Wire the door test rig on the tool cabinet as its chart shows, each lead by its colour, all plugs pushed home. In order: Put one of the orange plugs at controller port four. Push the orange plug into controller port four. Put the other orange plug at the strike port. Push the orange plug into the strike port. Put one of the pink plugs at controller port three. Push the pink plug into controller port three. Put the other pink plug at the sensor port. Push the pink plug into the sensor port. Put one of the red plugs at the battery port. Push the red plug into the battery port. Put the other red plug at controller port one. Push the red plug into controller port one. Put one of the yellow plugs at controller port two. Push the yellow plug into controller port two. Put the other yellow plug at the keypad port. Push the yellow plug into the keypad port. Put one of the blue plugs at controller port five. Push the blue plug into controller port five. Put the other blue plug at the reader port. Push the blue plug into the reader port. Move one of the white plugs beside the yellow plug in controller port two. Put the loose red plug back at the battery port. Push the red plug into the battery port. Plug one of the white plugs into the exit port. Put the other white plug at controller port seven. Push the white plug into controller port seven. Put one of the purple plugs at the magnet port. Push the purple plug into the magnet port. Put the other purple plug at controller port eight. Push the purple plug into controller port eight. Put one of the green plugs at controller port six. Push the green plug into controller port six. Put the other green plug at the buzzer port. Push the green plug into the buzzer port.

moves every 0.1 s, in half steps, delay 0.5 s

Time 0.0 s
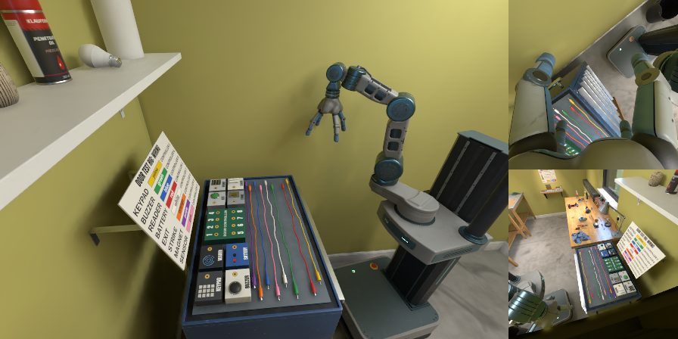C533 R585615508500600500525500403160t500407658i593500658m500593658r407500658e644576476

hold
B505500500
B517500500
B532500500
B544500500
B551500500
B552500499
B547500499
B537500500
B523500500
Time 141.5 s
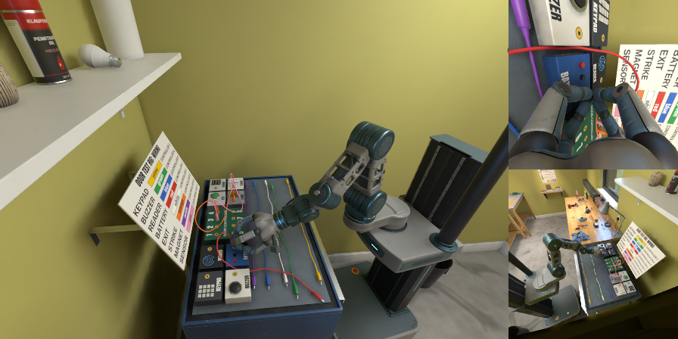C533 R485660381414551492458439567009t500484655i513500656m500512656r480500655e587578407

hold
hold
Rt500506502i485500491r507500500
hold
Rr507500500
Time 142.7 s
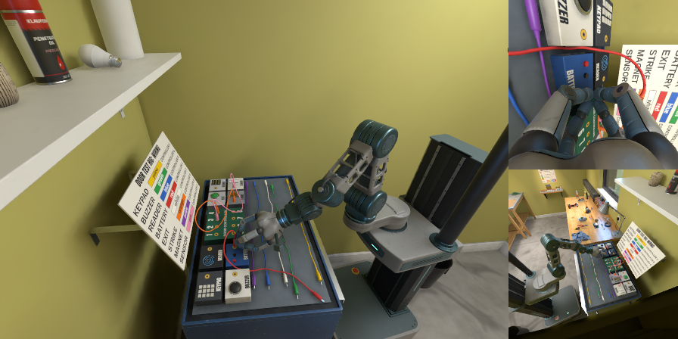C533 R487660382416553492456440567004t500489658i513500656m500512656r487500656e590577408

hold
R500502500
R500504500
R502506499
R502506499
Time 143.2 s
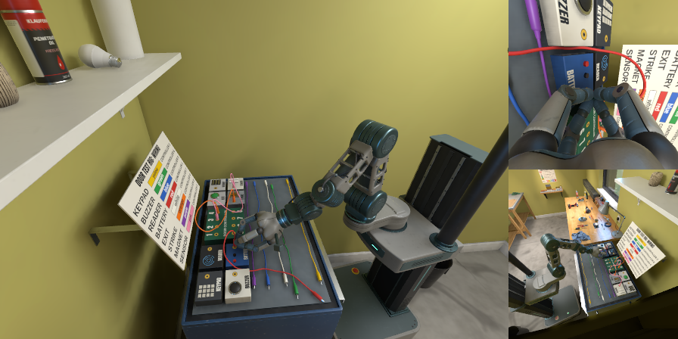C533 R487660382416553492456440567004t500489658i513500656m500512656r489500657e590577408

R500506500
R500508500
R500508500
R500510500
R498510501
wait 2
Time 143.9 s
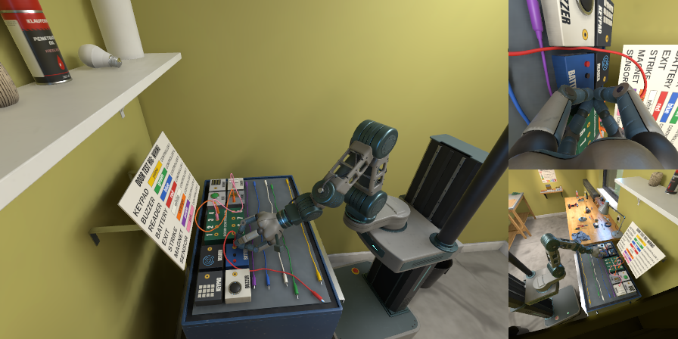C533 R487661382416553492456440567004t500489658i514500656m500512656r489500657e589578408

R500504500i489500494m500483489r501500500
Rt500501500i496500498m500494497
R500502500t500499500i501500500m500501500r499500500
Rt500497500i503500500m500503500r497500500
R498494501t500494499i506500500m500505500r495500499
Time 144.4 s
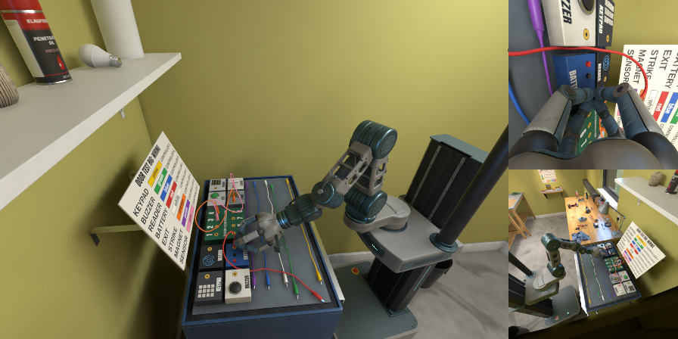C533 R487661382415553492456440567004t500489658i514500657m500512656r489500657e589578408

R498488501t500487500i512500501m500512501r489500500
R498488501500500492500t500489500i508500501m500509502r490500500
R494492500501500481500t500493500m500507501
R489492499502500468500
R485492500503500460500
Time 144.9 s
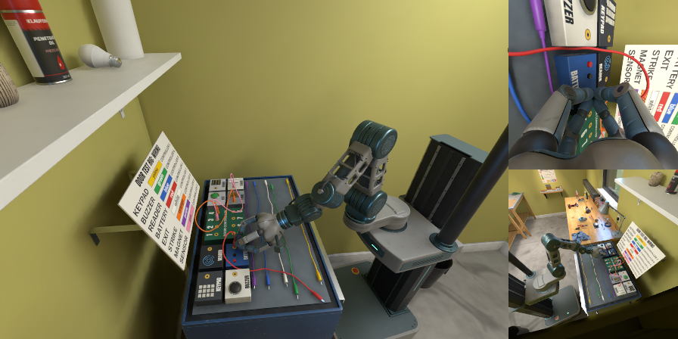C533 R487662381416554492456440567006t500488658i515500656m500513656r487500658e589578408

R481496499503500451500
R479500498504500449500
R481504499504500455500
R487506499501498466500
R494504502501500481500
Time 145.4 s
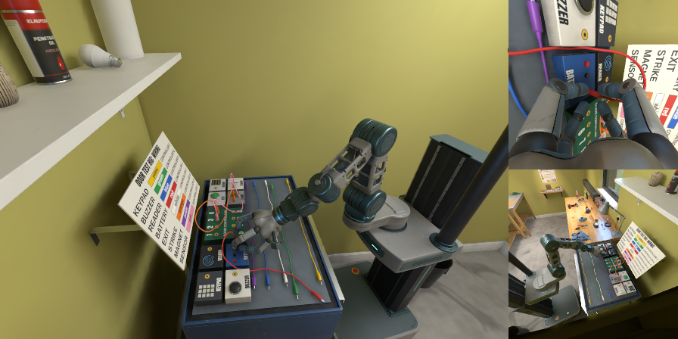C533 R486660381423564493449446566029t500475658i524500657m500523657r476500658e590577410

hold
hold
R500500500
hold
Rt500506500i495500500m500496501r506500500
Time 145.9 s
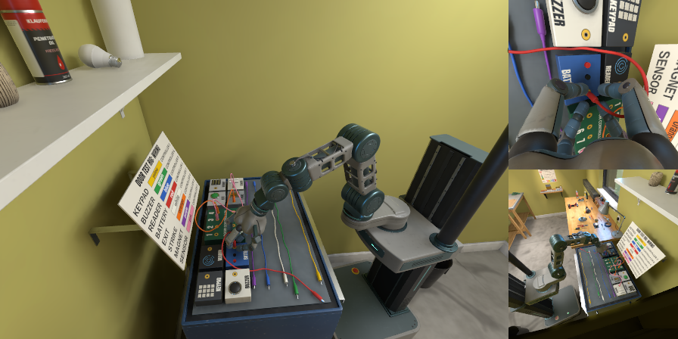C533 R483660381454589496431467564030t500475658i524500657m500524657r476500658e577581409

hold
Rt500506500i495500500m500496500r506500500
Rt500506500i495500500m500494500r506500500
Rt500506500i495500500m500494500r506500500
Rt500506500i495500500r506500500
Rt500506500i495500500m500494500r506500500
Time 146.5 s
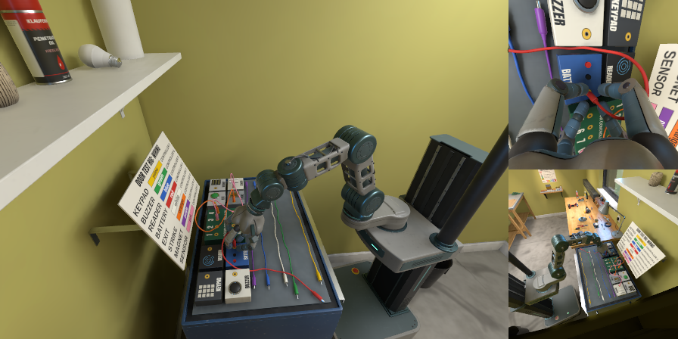C533 R482661381457590496430469564028t500476658i524500657m500523657r476500658e575582408

Rt500501500i495500500m500499500r506500500
Rt500507496i491500495m500490494r510500494
Rt500518488i475500483m500473482r526500482
Rt500527480i462500469m500461469r538500467
Rt500528480i460500467m500459467r540500465
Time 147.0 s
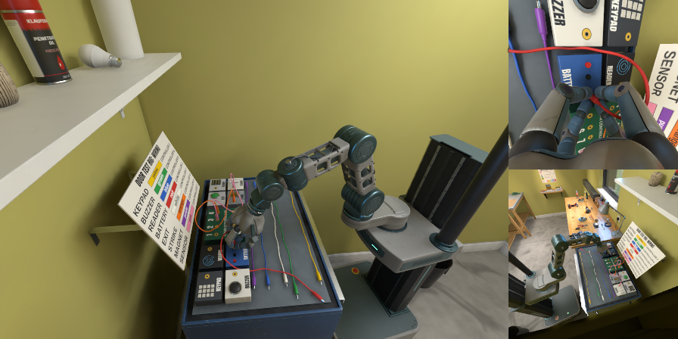C533 R483661381456590496430469564011t500486658i516500658m500516658r486500658e575582408

Ri461500468
Rr539500467
Rm500461468
hold
hold
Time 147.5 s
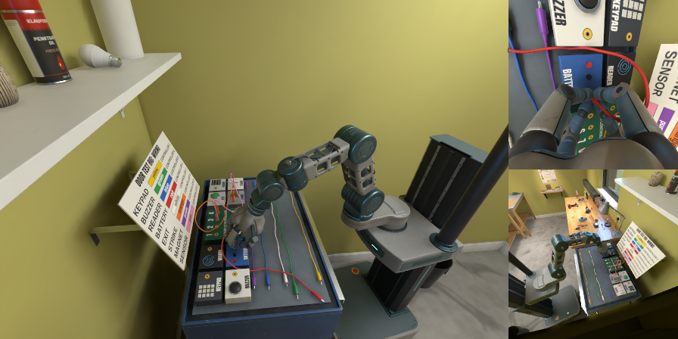C533 R483661381457590496430469564005t500489657i513500657m500513657r489500657e575582408

hold
R496500499
R496506499
R496510499
R494514500
R494520500
R494522500
R494526500
R491528498
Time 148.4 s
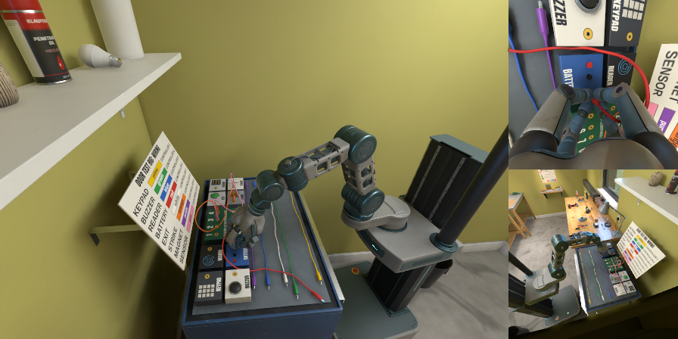C533 R483661381457590496430469564004t500490656i513500656m500513657r489500657e575582408

R492526500
R492532500
R492534500
R494504500
hold
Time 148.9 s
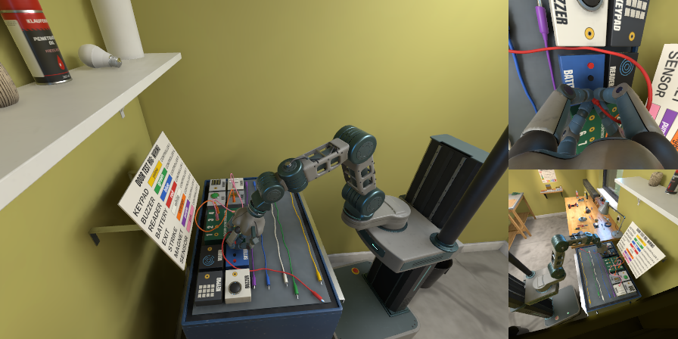C533 R483663381456590496430469564004t500490656i513500656m500513657r489500657e575582408

hold
hold
hold
hold
R498502501500500500500
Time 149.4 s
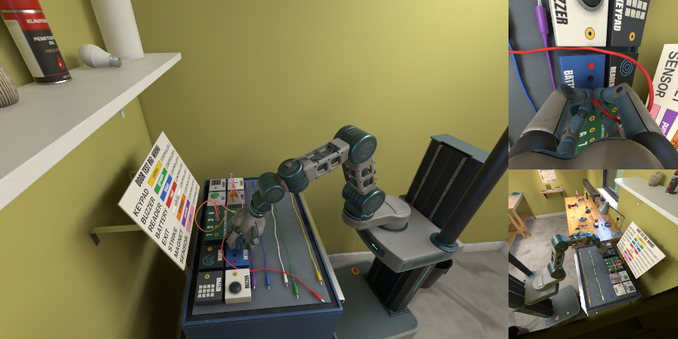C533 R483663381456590496430469564004t500490656i513500656m500513657r490500656e575582408

hold
hold
hold
R500500500500500500500
hold
hold
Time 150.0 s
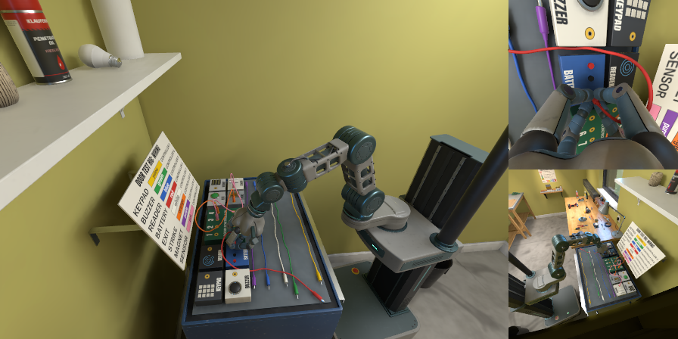C533 R483663381457590496430470564004t500490656i513500656m500513657r490500656e575582408

hold
Rt500520487i469500478m500468477r530500477
Rt500506496i489500494m500488494r511500494
Rt500498500i501500500m500501500r498500500
Rt500496500i503500500m500503500r496500500
Rt500495500i505500500m500505500r495500500
hold
Rt500497500i502500500m500502500r496500500
hold
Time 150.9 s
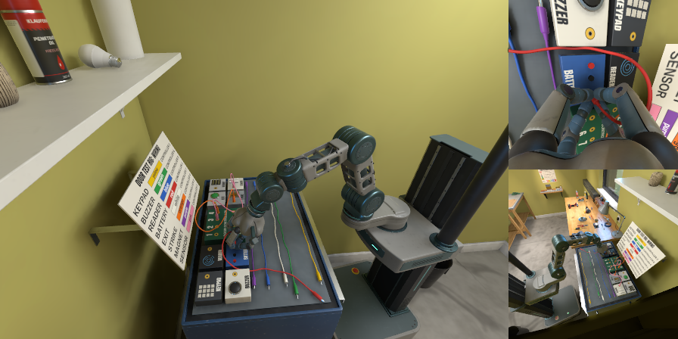C533 R483663381458590496430470564006t500489656i513500657m500514657r489500657e575582408

hold
Rr497500501
hold
R498500501
R498498501499500502500
R506482500
R517464501
R534448497496504495500t500499501
R550442492491510490500i501500500m500501500
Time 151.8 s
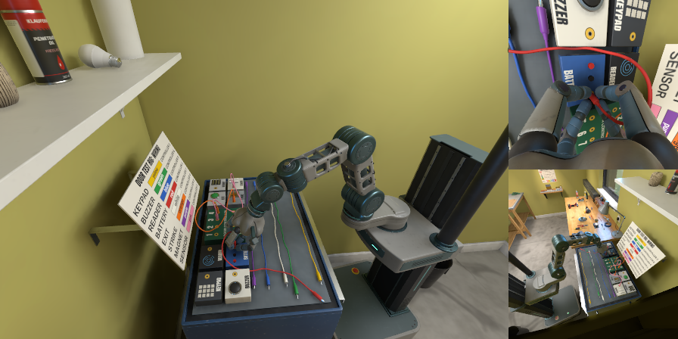C533 R483663381457590496430470564017t500483656i518500657m500518657r483500656e575582408

R570444482483520484500t500498501
R588454471479530477500
R598472458478536475500
R601490447481540478500
R604504440484540480500
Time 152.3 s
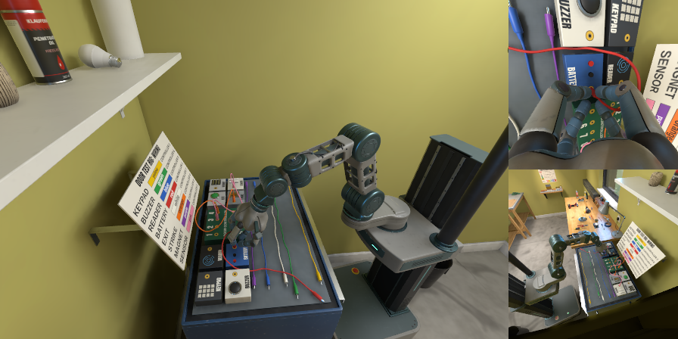C533 R487656381458590495430471565017t500482656i518500657m500518657r481500657e579580410

R604512435485540483500
R604518435487542485500
R604520435491542484500
R598524435498538478500
R591532439505534472500
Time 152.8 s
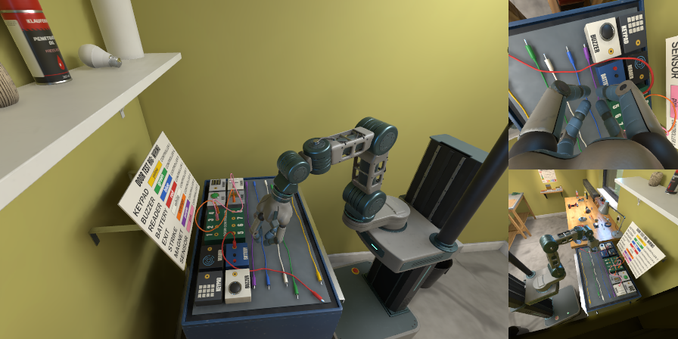C533 R509646373471595489448494585020t500481657i519500657m500519657r481500657e593577412

R571540451510526470500
R552544463513518473500
R528534480510510483500
R510522491504504491500
hold
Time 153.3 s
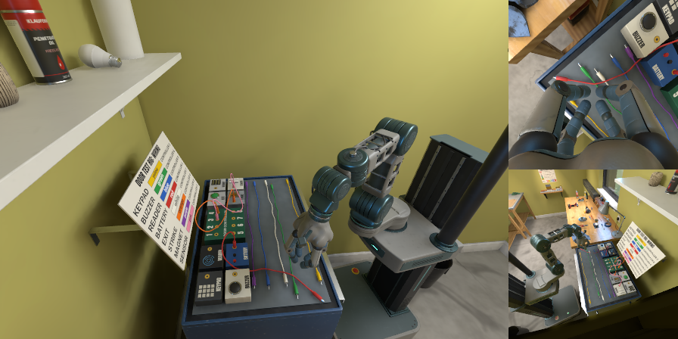C533 R537651356482598489483507598020t500481657i519500657m500519657r481500657e604576408

R500502500
R500500500
hold
hold
R494510493t500497500i503500500m500503500r497500500
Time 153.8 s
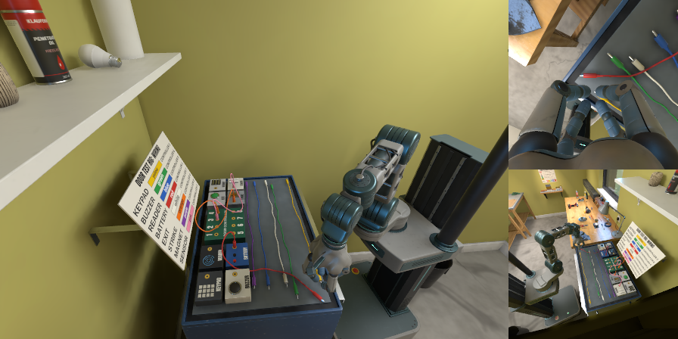C533 R550660348499600500499500600020t500481657i519500657m500519657r481500657e600577398

R489520482
R484530473502502499500
R482536472
R486534481
R493526491
R499516498
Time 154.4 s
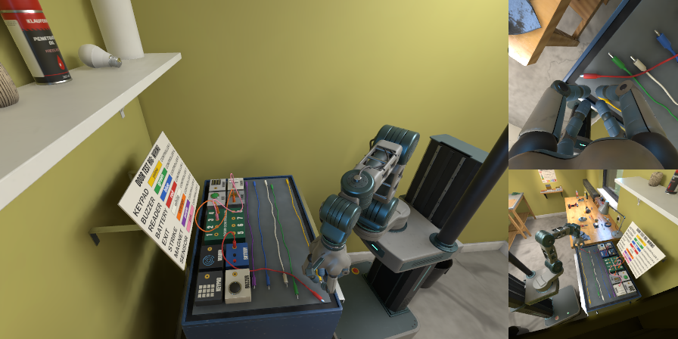C533 R550661348500600499499501600021t500480657i520500657m500520657r480500657e599577397

R500512500
hold
hold
R500500500
hold
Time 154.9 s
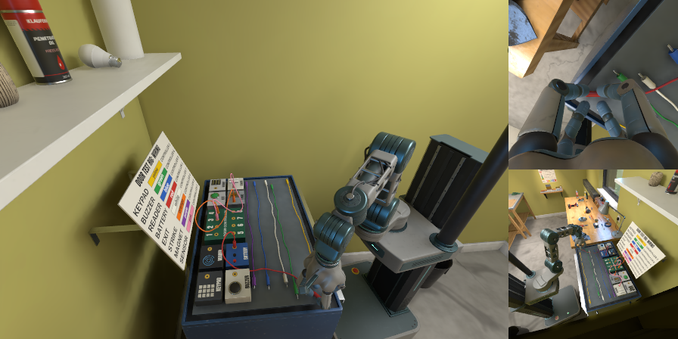C533 R546669342500600500500500600025t500478657i522500657m500522657r478500657e594579390

R500500500
Rt500504500i496500500m500496500r504500500
R501500502
R501500502t500504500m500496500r504500500
Rt500504500i496500500m500496500r504500500
Rt500504500i496500500m500495500r504500500
Rt500505500i496500500r504500500
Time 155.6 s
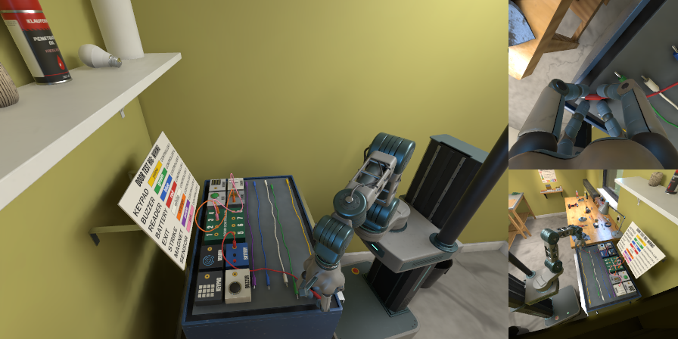C533 R546671342500600500500500600026t500478657i522500657m500522657r478500657e593579390

Rt500501500i499500500m500499500r501500500
Rt500504497i493500496m500493496r508500496
Rt500506497i491500496m500491496r510500496
Ri492500497r509500496
R500500500
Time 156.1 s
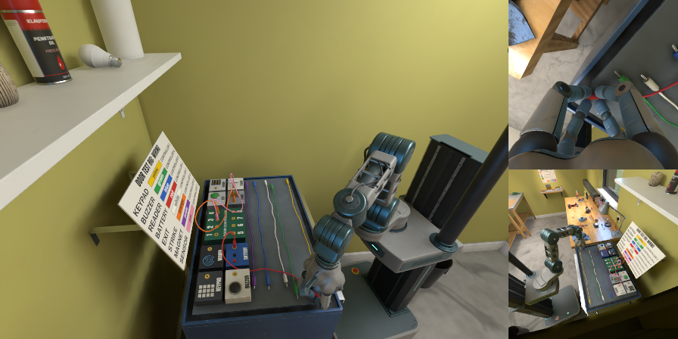C533 R546671342500600500500500600015t500483657i517500657m500517657r483500657e593579390

Rt500505498i493500497m500493497r507500497
R500498500i492500496m500491496r508500496
R500496500t500506497i491500495m500490495r510500495
R500496500t500507496i489500494m500489494r511500494
hold
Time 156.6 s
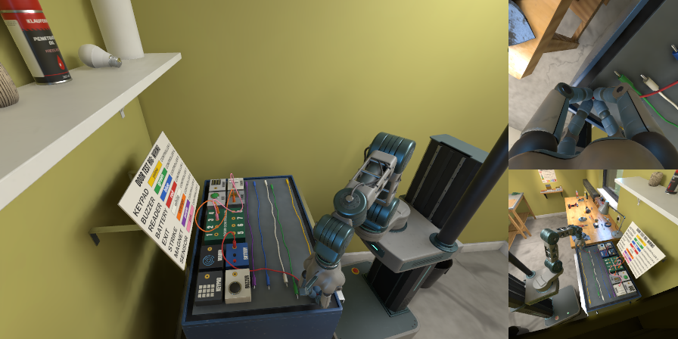C533 R546671342500600500500500600007t500487656i513500656m500513656r487500656e594579390

Rt500508496i487500493m500487493r513500493
Rt500509495i486500492m500486492r514500492
Rt500510495i485500491m500484491r515500491
R500498500t500511494i484500490m500483490r517500490
R500492500i483500490
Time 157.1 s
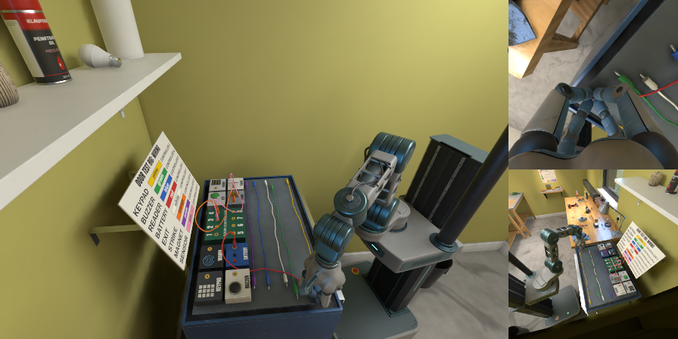C533 R546670342500600500500500600007t500487656i513500656m500513657r487500657e594579390

R501484502499500502500t500512494i481500489m500481489r519500489
R496464507494496510500t500513493i480500488m500480488r520500488
R486444516490492515500t500514492i479500487m500479487r521500487
R469432536486482525500i478500486m500478486r522500486
R448430552486472531500t500515491i477500485m500477485r523500485
R433438565493464533500t500516491i476500485m500476484r524500484
R422450572501462533500t500517490i475500483m500475483r525500483
R415466576508464529500i474500483m500474483r526500483
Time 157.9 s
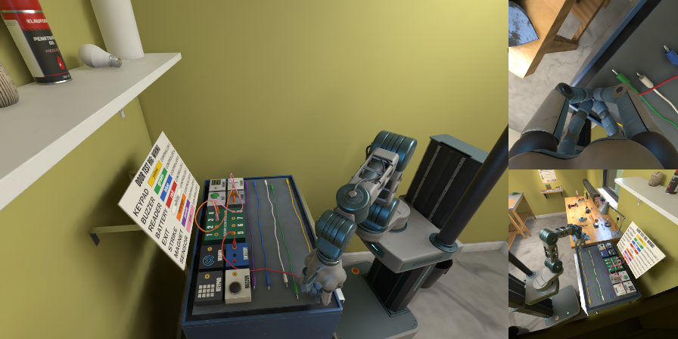C533 R546666343497600498499502600007t500487656i513500656m500513657r487500657e596578393

R412476579514466527500t500518489i473500482m500473481r527500481
R410482579518468528500t500519489i472500481m500472481r528500481
R410484579520468528500t500519488i471500480m500471479r529500479
R410482579522470525500
R408484580524470525500t500521487i469500478m500469478r531500478
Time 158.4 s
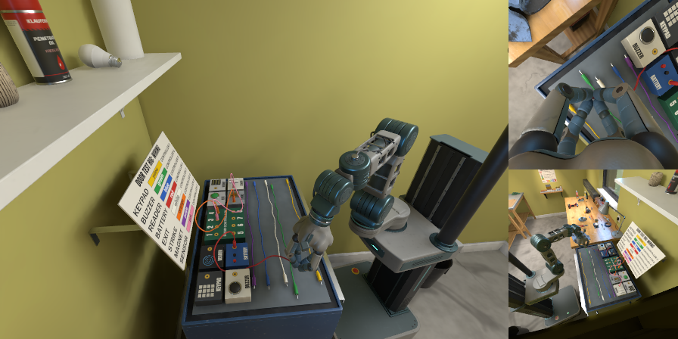C533 R531650356473595485471507596007t500487656i513500656m500513657r487500656e604576409

R406492572523474529500t500521486i468500477m500468476r532500476
R403500562519480532500
R396510546512488536500t500523485i467500475m500466474r534500474
R391522533507494540500i466500474
R391530524504496543500t500524484i465500473m500465472r535500472
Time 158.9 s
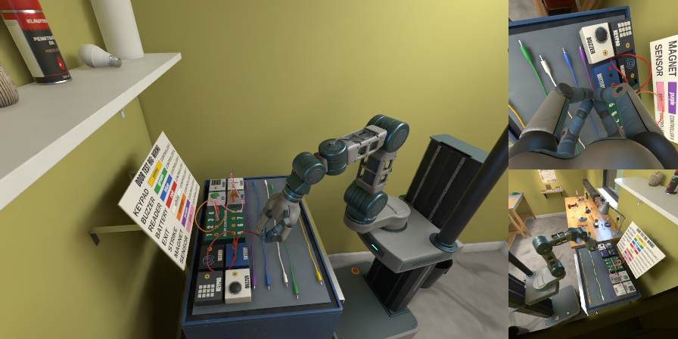C533 R506644377455589489445483582006t500487656i513500656m500513657r487500656e600576415

R398534520504498543500t500525483i464500472m500464471r536500471
R423538515501498535500i463500471m500463470r537500470
R453542509501500525500t500526482i463500470m500462469r538500469
R485540506500500515500i462500469m500461468r539500468
R509536502
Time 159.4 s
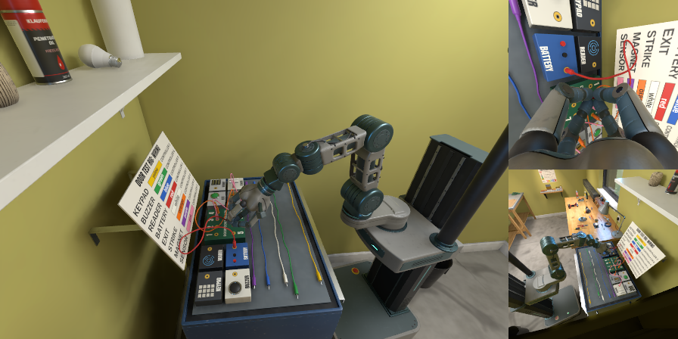C533 R478645391433574492443455568006t500487656i513500656m500513657r487500656e588577416

R514526498499500502500
R510516497499500502500
hold
hold
hold
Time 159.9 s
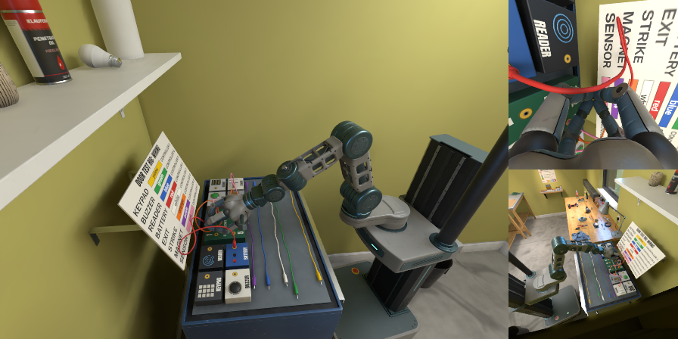C533 R460654395416554493456440567006t500487656i513500656m500513657r487500657e575581415

hold
hold
R504506499
R506512498499498498500
R506514498
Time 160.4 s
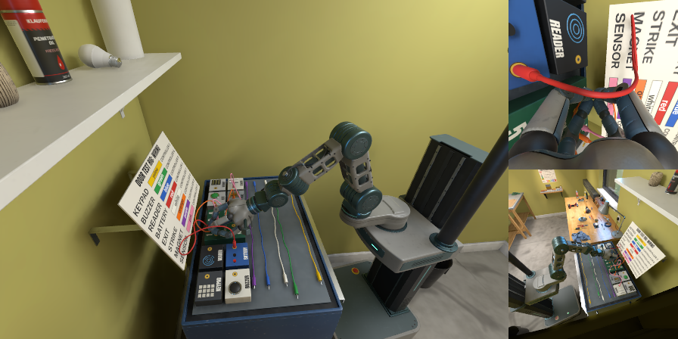C533 R462658395415553493457440567006t500487656i513500656m500513657r487500657e574582414

R507512502
R506510500
R504506499
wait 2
Rt500507495i462500468r520500486
Rt500495500i475500483m500474483r493500500
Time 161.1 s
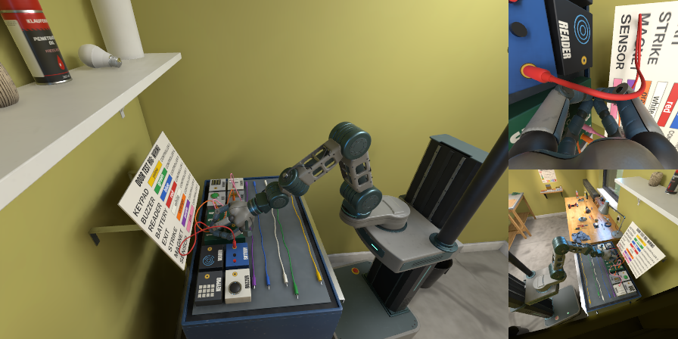C533 R464661395416553492455440567006t500487656i513500656m500513657r487500657e574582414

Rt500493500
Rt500492501r493500500
Rt500498501
Rt500503500r500500501
R502504501
hold
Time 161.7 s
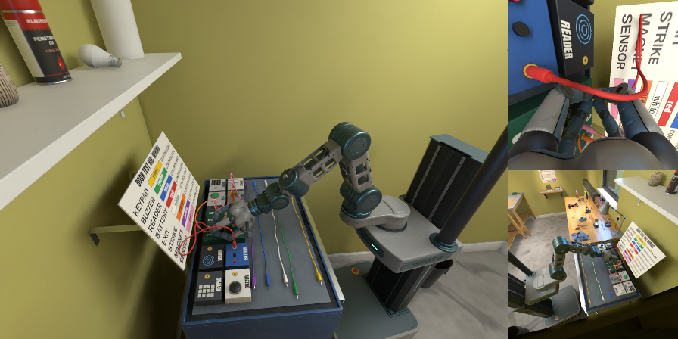C533 R464661395415553492456440567007t500487656i513500656m500513657r487500656e574582414

hold
hold
R504502501
R508500500
R513496501501500496500
